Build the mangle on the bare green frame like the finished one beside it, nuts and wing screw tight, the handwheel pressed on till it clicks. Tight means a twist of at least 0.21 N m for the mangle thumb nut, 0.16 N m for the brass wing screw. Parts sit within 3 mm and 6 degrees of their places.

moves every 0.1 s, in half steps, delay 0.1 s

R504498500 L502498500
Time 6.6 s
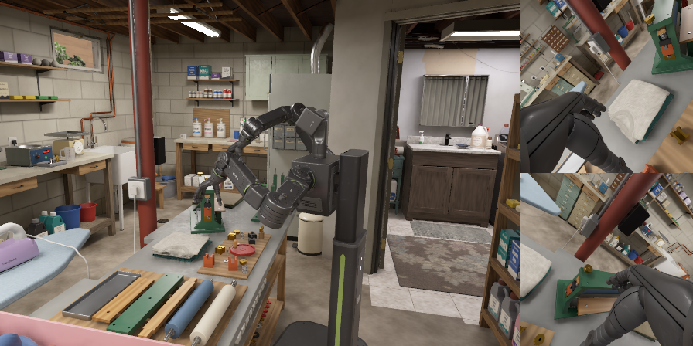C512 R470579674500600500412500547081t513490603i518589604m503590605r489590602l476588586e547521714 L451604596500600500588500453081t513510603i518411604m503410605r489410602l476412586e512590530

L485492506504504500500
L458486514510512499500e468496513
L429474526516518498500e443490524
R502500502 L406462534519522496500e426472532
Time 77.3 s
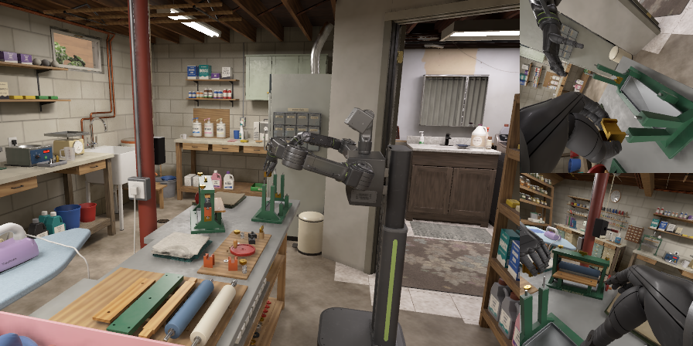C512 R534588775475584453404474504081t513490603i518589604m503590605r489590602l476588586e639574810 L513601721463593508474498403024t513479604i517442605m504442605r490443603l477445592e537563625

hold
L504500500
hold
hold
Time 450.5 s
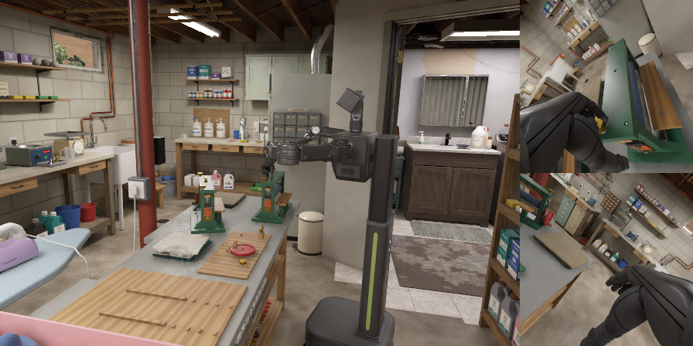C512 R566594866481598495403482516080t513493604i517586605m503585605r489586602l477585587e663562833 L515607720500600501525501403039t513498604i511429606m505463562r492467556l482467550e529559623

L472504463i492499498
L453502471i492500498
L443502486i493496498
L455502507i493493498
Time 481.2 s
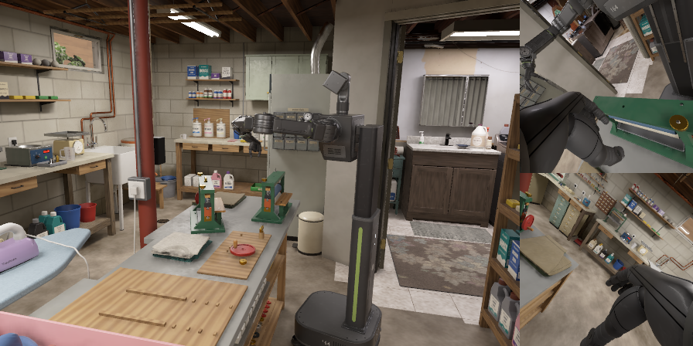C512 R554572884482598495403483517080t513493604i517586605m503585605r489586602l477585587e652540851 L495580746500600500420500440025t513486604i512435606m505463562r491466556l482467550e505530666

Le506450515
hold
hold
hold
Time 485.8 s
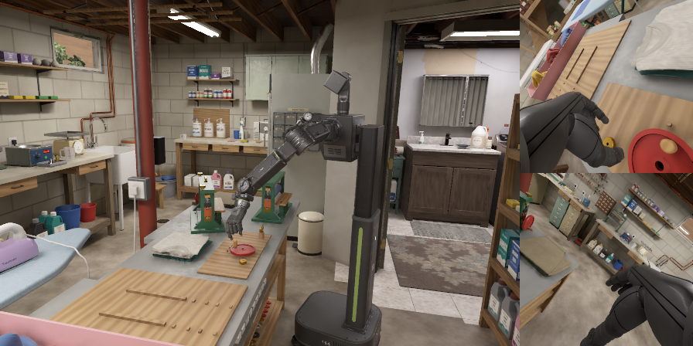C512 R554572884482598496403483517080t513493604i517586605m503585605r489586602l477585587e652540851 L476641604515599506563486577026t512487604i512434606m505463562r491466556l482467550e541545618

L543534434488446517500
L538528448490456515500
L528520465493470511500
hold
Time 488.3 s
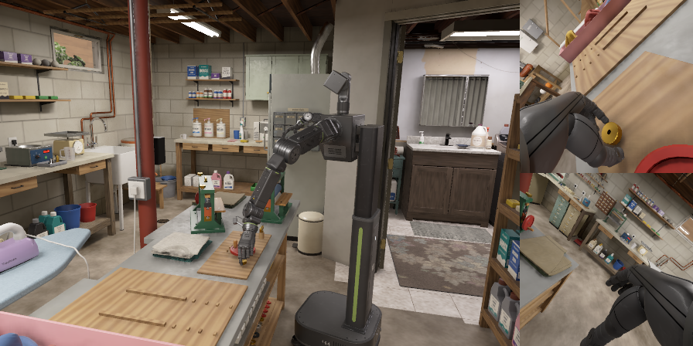C512 R554572884482598496403483517080t513493604i517586605m503585605r489586602l477585587e652540851 L484663589500600500525500597026t512487604i512434606m505463562r491466556l482467550e529556629

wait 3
L502498498
hold
hold
L502498498t500495500i500506500
hold
Lt500495500i500506500
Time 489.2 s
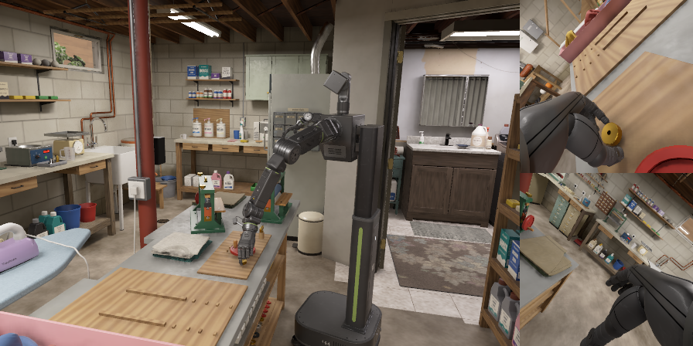C512 R554572884482598496403483517080t513493604i517586605m503585605r489586602l477585587e652540851 L484663589500600500525500597025t512486604i512435606m505463562r491466556l482467550e529557629

Lt500496500i500506500
Lt500496500i500506500
Lt500496500i500507500
Lt500499500i500503499
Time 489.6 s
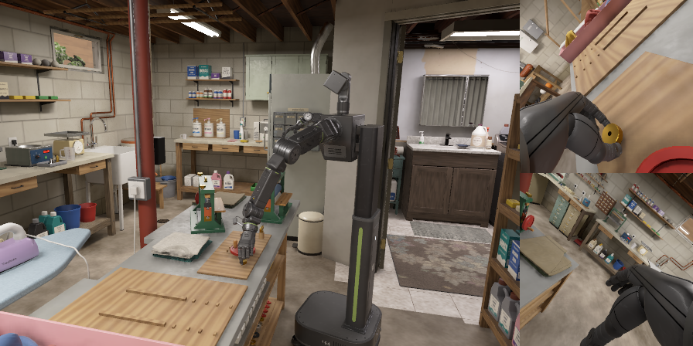C512 R554572884482598496403483517080t513493604i517586605m503585605r489586602l477585587e652540851 L484663589500600500525500597016t512481605i512443606m505463562r491466556l482467550e529557629

Lt501495499i501506498m500500499r500500499
Lt501490498i502510497m500500497r500500497l501500498
Lt501487497i502512497
L502494500m500500497
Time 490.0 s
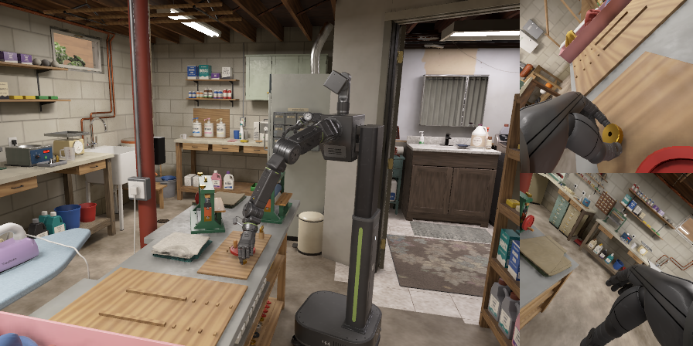C512 R554572884482598496403483517080t513493604i517586605m503585605r489586602l477585587e652540851 L484663589500600500525500597014t513481605i513444605m505463560r491466554l482467549e529557629

L502484500t501487497i502512497m500500497r500500498l501500498
L502470500r500500498
L502454500m500500497r500500498l500500498
L502444500
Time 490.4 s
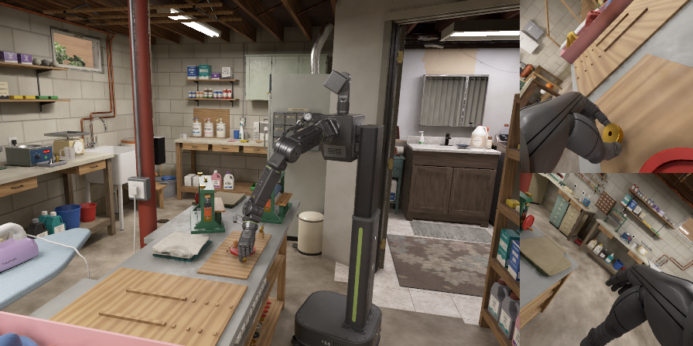C512 R554572884482598496403483517080t513493604i517586605m503585605r489586602l477585587e652540851 L484660589500600500525500597014t513480604i514444606m505463557r492466551l483467546e530555628

L502438500m500500498r500500498l500500498
L502448500m500500498r500500498
L502466500
hold
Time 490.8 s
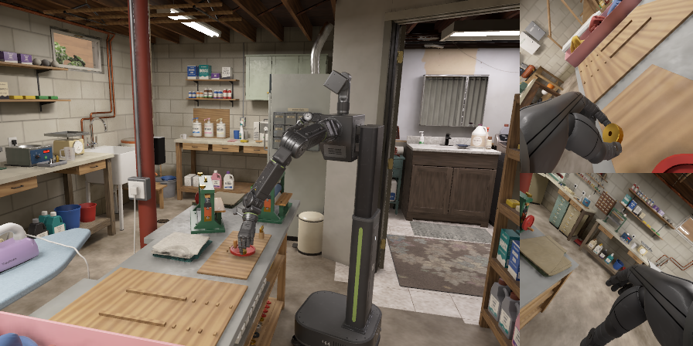C512 R555572883482598496403483517080t513493604i517586605m503585605r489586602l477585587e652540851 L484651589500600500525500597014t513480604i514444606m505463554r492466549l482467545e535548622

Lm500499498r500499499l500499499
hold
hold
hold
Lr500499499l500499499
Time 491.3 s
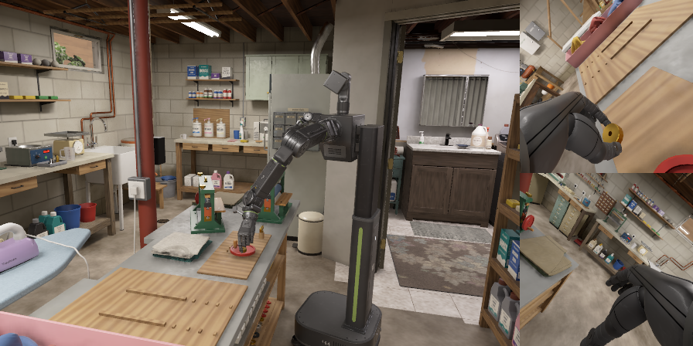C512 R554572884482598496403483517080t513493604i517586605m503585605r489586602l477585587e652540851 L484650589500600500525500597014t513480604i514444606m505462552r492466548l482466544e537547621

L500490516500504500500
L497476544500514500500
L493458580500526500500
L492442610500538500500
L492432630500546500500
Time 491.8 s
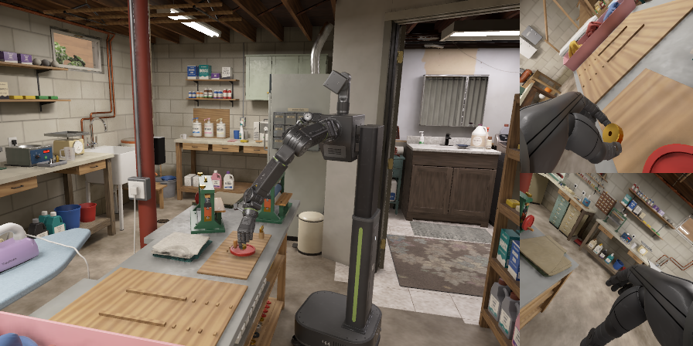C512 R554572883482598496403483517080t513493604i517586605m503585605r489586602l477585587e652540851 L484647595500600500531500595014t513480604i514444606m505462552r492465547l482465543e539545619

L493426642500550500500
L494426648500552500500t502487497i500512496r499499499
L496428650500552498500
L500430653502554498500
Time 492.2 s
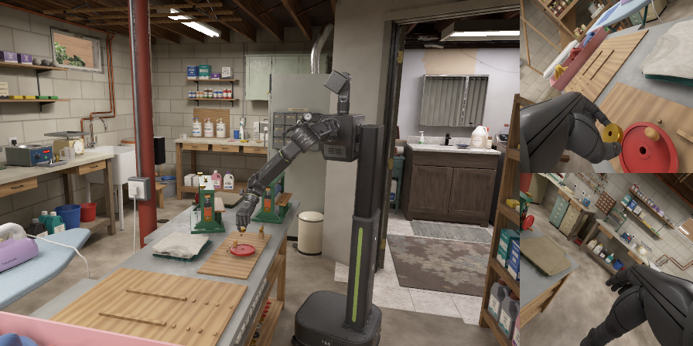C512 R555572884482598496403483517080t513493604i517586605m503585605r489586602l477585587e652540851 L482636617500600499555500584014t513480604i513444606m505462552r492464547l482465543e546541615

L501434655502554498500
L505436655502556498500
L509438656502556498500
L511440656500556498500
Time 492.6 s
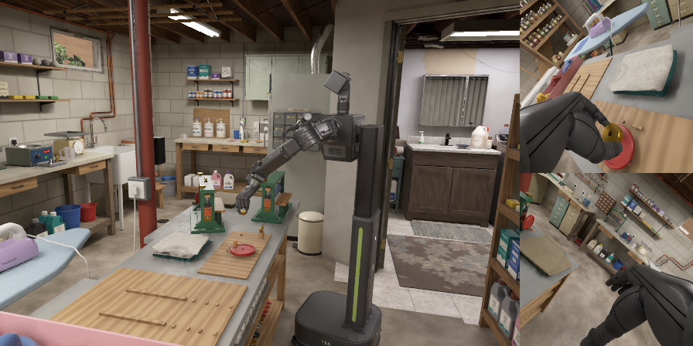C512 R554572884482598496403483517080t513493604i517586605m503585605r489586602l477585587e652540851 L482625641501600499577500564014t514480604i512445605m505462552r491464547l482465543e548540615

L513442656500556498500
L517446657502556498500
L519448657502556498500
L523450657502556498500
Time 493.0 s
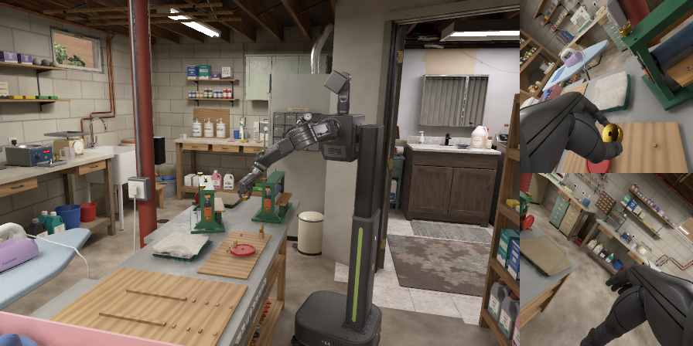C512 R554572884482598496403483517080t513493604i517586605m503585605r489586602l477585587e652540851 L484616667502600498593499537014t514480604i512445605m505462552r491464547l482465543e543541617

L527452658502558498500
L529454658502558500500
L533458658500558500500e418512566
L535462659500558498500t500487497i502512497e415508577
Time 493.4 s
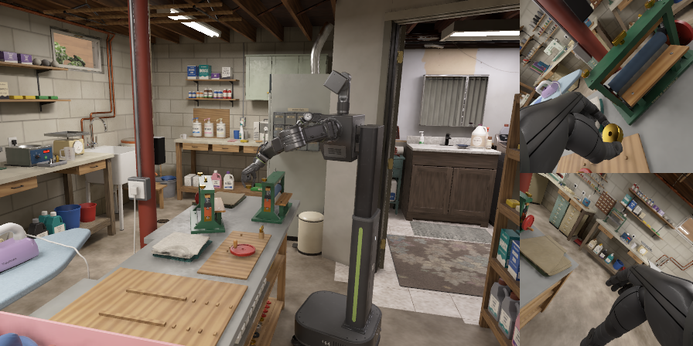C512 R554572884482598496403483517080t513493604i517586605m503585605r489586602l477585587e652540851 L487608692502600498600498507014t514480604i512445605m505462552r491464547l482465543e532543624

L537464659500558498500e414504591
L541466657500558498500e417500602
L545470656502556498500
L549474656502556498500
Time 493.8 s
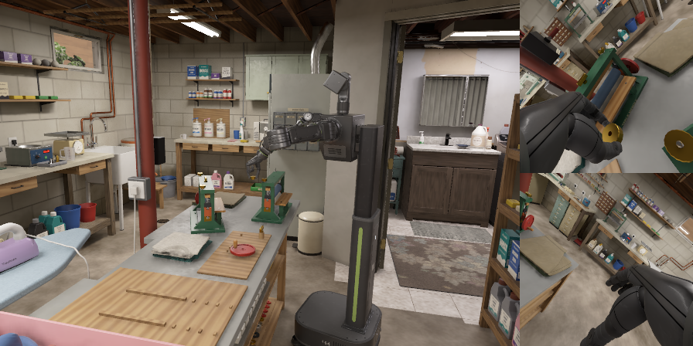C512 R554572884482598496403483517080t513493604i517586605m503585605r489586602l477585587e652540851 L493602718502600497597498474014t513480604i513444605m505462552r491464547l482465543e518545638

L551476656502556498500e436494626
L555482657502558498500e444488629
L558486655502558498500
L560492653502558500500
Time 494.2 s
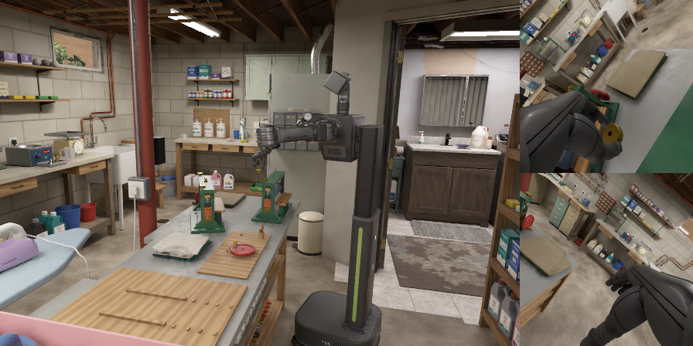C512 R554572884482598496403483517080t513493604i517586605m503585605r489586602l477585587e652540851 L501599744502600497584497446014t513480604i513444605m505462552r491464547l482465543e507544657

L562496654502556500500
L566500652502556498500e486504643
L568504650500554498500e495506638
L569508644502554498500e507506640
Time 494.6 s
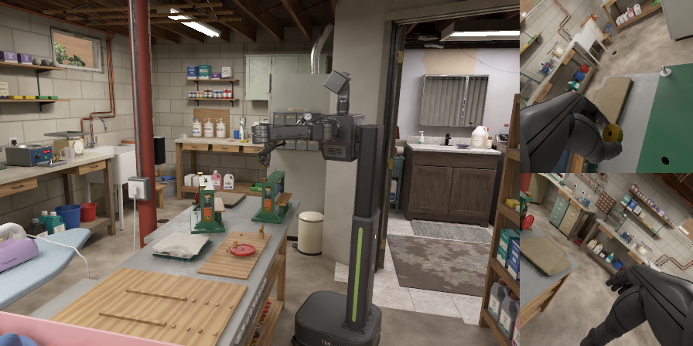C512 R555572884482598496403483517080t513493604i517586605m503585605r489586602l477585587e652540851 L510598769501600496562496422014t513480604i513444605m505462552r491464547l482465543e502544679

L567514638502550498500t499488497e516510632
L561516619502544498500
L552516598502536500500
L537512568502526500500
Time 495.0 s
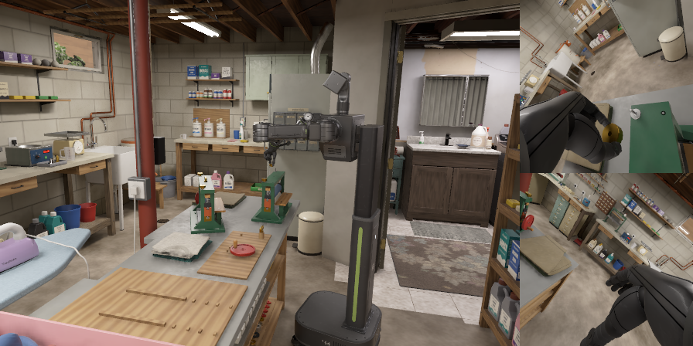C512 R555572884482598496403483517080t513493604i517586605m503585605r489586602l477585587e652540851 L521600792501600495538495408014t512480604i513444606m505462552r491464547l482465543e504545701

L522506537
hold
hold
L500500498
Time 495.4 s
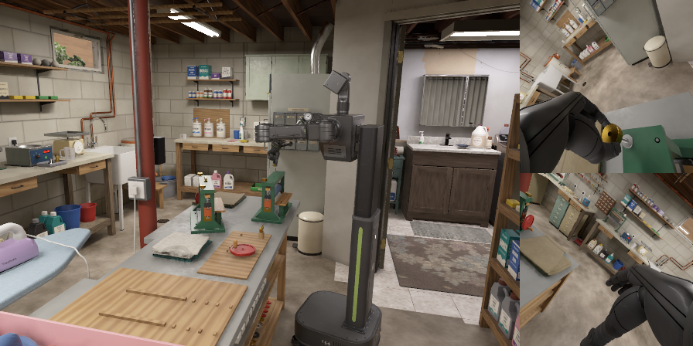C512 R555572884482598496403483517080t513493604i517586605m503585605r489586602l477585587e652540851 L526601801500600495527495404014t512480604i513444606m505462552r491464547l482465543e506546709

hold
hold
L500500496502500498500
L501502492
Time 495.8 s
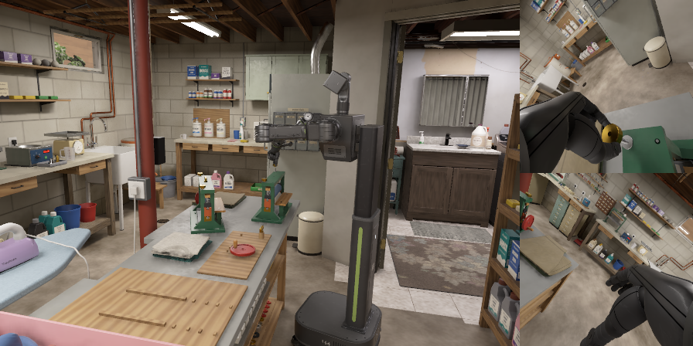C512 R555572884482598495403483517080t513493604i517586605m503585605r489586602l477585587e652540851 L526601801500600496527496404014t512480604i513444606m505462552r491464547l482465543e506546709

L501506490504502498500
L503508492t502488497
L503508494
L502508496
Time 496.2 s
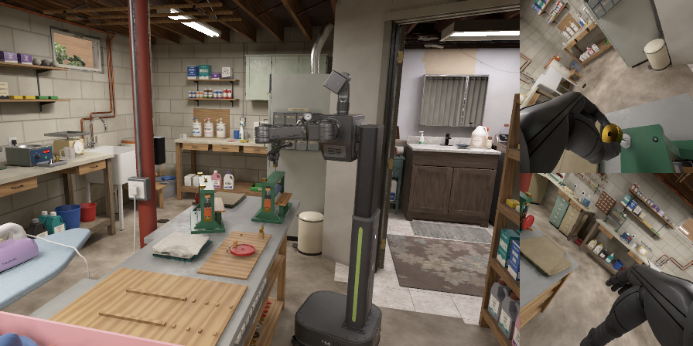C512 R555572884482598496403483517080t513493604i517586605m503585605r489586602l477585587e652540851 L526603800501600497526497404014t512480604i513444606m505462552r491464547l482465543e506547708

L500508496
L500510496
L500510496
L500510496
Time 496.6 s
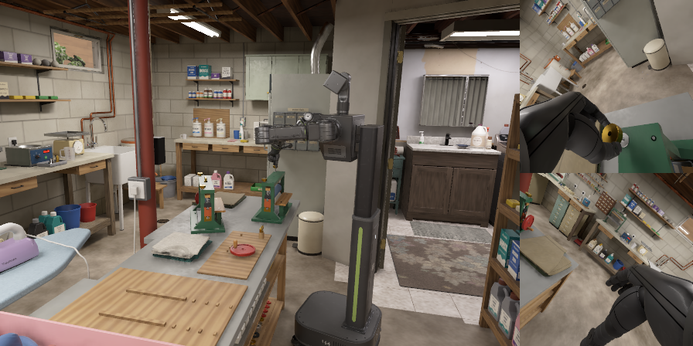C512 R555572884482598495403483517080t513493604i517586605m503585605r489586602l477585587e652540851 L526604800501600497526497403014t513480604i513444605m505462552r491464547l482465543e506548708

hold
hold
hold
L500504498
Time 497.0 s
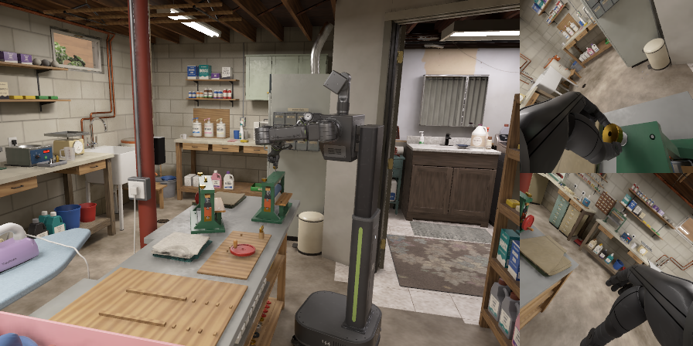C512 R555572884482598495403483517080t513493604i517586605m503585605r489586602l477585587e652540851 L526605800501600497526497403014t513480604i513445605m505462552r491464547l482465543e506549708

L500510498
L500514498
L500514496
L500510496
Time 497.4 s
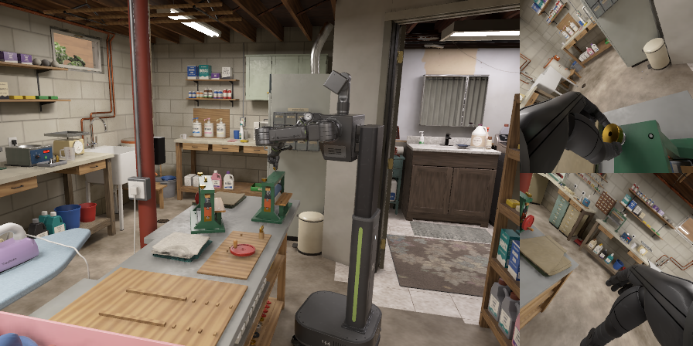C512 R555572884482598496403483517080t513493604i517586605m503585605r489586602l477585587e652540851 L526607800501600497526497403014t513480604i513445605m505462552r491464547l482465543e506550708

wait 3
L500502496t500494499i501506499
L501502492t500499500i500500501
L503502490t500501500i500499500
L503502490t500502500i500499500
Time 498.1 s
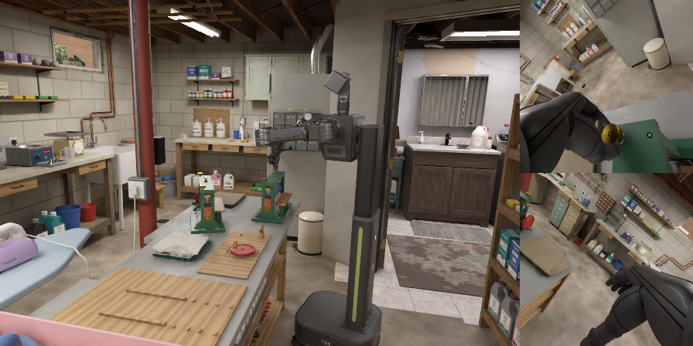C512 R555572884482598496403483517080t513493604i517586605m503585605r489586602l477585587e652540851 L526608800501600498526498403015t513481604i513445606m505462552r491464547l482465543e506551708

L503498488t500503500i500499499
L503498488502500500500t500504500i500499499
L503496488t500508500i501491499m500501504r500501503l500501503
L503498488t500512500i501486499m500502506
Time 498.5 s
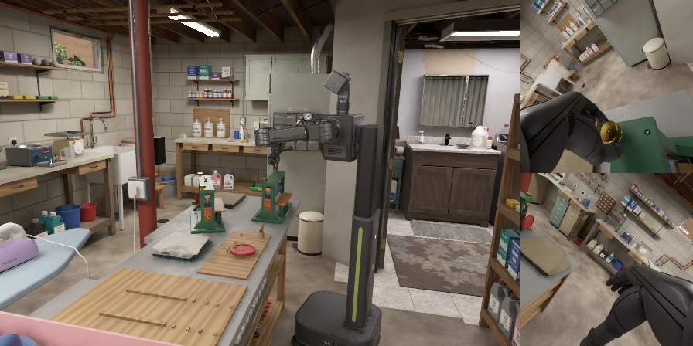C512 R555572884482598495403483517080t513493604i517586605m503585605r489586602l477585587e652540851 L526608799501600498526497403020t513483604i512439606m505462552r491464547l482465543e506551706

L503498488502500500500t500514500i501481499m500502506r500502506l501502505
L503498490t500509500i500489500m500500505l500500503
L503498490i499497500m500499504r500500503
L503498490m500499503r500500502l500500501
